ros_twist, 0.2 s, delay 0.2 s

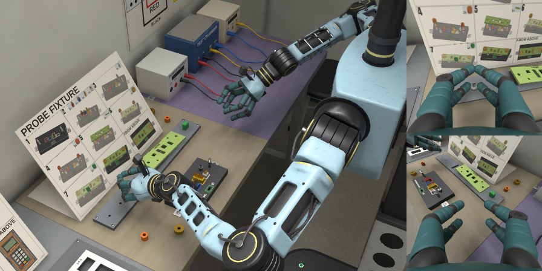R 457 -84 113, 52 63 -57, 77 -64 0, 33, tips 19 -25 131, 19 24 131, -19 29 129, -19 -30 129. L 560 307 97, 86 -15 -49, -17 -98 0, 0, tips 19 7 131, 19 -5 132, -19 -13 131, -19 12 131. Base. Camera -65 999 1080, 36 -65 -67, -87 -49 0

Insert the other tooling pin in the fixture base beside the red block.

right_twist: {linear: {x: 0.000, y: 0.000, z: 0.000}, angular: {x: 0.00, y: 0.00, z: 0.00}}
right_gripper: {position: 0.032}
right_thumb: {thumb_x: 0.000, thumb_y: 0.000, thumb_z: 0.000}
right_index: {index_x: 0.000, index_y: 0.000, index_z: 0.000}
right_middle: {middle_x: 0.000, middle_y: 0.000, middle_z: 0.000}
right_ring: {ring_x: 0.000, ring_y: 0.000, ring_z: 0.000}
left_twist: {linear: {x: -0.185, y: -0.122, z: 0.001}, angular: {x: 0.00, y: 0.01, z: -0.08}}
left_gripper: {position: 0.000}
left_thumb: {thumb_x: 0.000, thumb_y: 0.000, thumb_z: 0.000}
left_index: {index_x: 0.000, index_y: 0.000, index_z: 0.000}
left_middle: {middle_x: 0.000, middle_y: 0.000, middle_z: 0.000}
left_ring: {ring_x: 0.000, ring_y: 0.000, ring_z: 0.000}
cmd_vel: {linear: {x: 0.000, y: 0.000}, angular: {z: 0.00}}
